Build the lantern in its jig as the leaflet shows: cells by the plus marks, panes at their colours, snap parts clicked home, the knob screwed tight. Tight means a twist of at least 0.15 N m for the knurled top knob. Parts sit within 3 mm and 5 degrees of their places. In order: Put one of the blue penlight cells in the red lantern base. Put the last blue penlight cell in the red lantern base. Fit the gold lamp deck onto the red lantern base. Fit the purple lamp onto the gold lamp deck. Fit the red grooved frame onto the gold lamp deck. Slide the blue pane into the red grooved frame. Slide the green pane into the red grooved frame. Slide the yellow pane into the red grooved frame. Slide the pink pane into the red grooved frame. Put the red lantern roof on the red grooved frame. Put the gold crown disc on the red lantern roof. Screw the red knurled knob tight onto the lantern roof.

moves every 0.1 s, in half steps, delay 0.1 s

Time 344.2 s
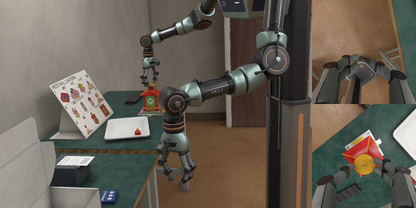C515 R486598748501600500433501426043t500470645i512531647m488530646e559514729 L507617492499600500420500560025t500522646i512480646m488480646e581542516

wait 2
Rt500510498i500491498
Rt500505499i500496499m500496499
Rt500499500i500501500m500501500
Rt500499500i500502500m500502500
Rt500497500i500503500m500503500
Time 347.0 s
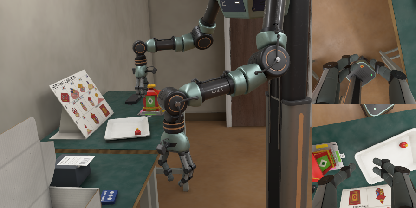C515 R476602695500600500473500404040t500471645i512528646m488528646e556537703 L507617492499600500420500560025t500522646i512480646m488480646e581542516

R482544385500470500500
R483546388500470500500
R484548394499472502500
R487544413499476502500
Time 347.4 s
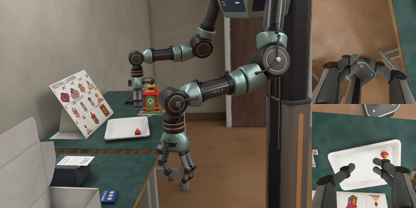C515 R472611671500600500494500400041t500470645i512529646m488529647e551544679 L507617492499600500420500560025t500522646i512480646m488480646e581542516

R491538433499482502500
R495530455500486500500
R498522472500490500500
R499516484
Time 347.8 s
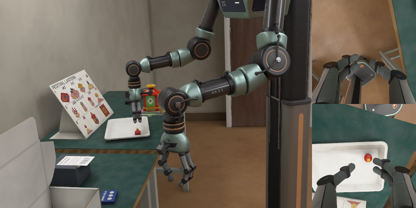C515 R469620655500600500509500400041t500470645i512529646m488529647e546544666 L507617492499600500420500560025t500522646i512480646m488480646e581542516

R500512493499496502500
R501506496
hold
hold
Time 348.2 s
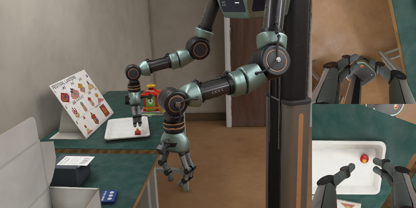C515 R469623652500600500513500401041t500470645i512529646m488529647e545544664 L507617492499600500420500560025t500522646i512480646m488480646e581542516

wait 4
R502500504
hold
hold
R502500501
